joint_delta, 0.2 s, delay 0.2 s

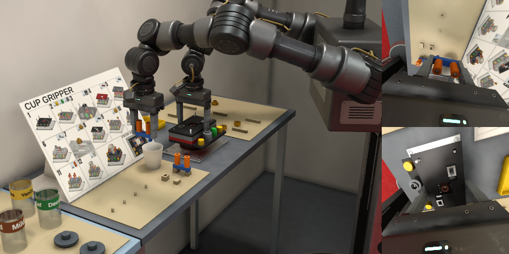R joints 110 -1 -115 86 -66 22 115, 533 -21 85, 0 0 -100, 88 -47 0, 89. L joints 115 9 -133 59 -68 40 21, 661 219 150, 0 0 -100, 88 -47 0, 55. Torso joints 665. Base. Camera 455 1579 728, 5 -92 -38, -100 -5 0

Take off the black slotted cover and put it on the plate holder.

R518504511502489516498492 L501501501502500499501494
